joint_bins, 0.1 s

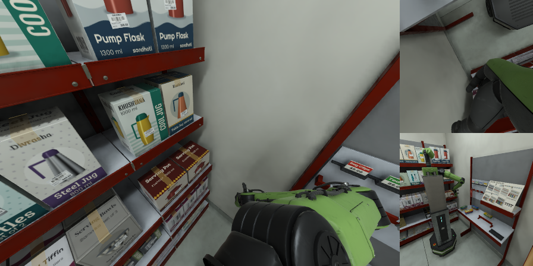R joints -52 57 116 -56 -75, 221 -499 216, 53 -77 -36, -18 31 -93, 39, tips 15 9 125, 15 84 125, 6 44 74, -10 40 66. Torso joints 936. Base. Head -44 38. Camera 112 -62 924, 56 -55 -62, -70 -71 0

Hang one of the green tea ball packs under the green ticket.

127 129 128 128 129 105 128 128 128 128 128 128 128 128 128 128 128 128 128 120 128 116 128 128
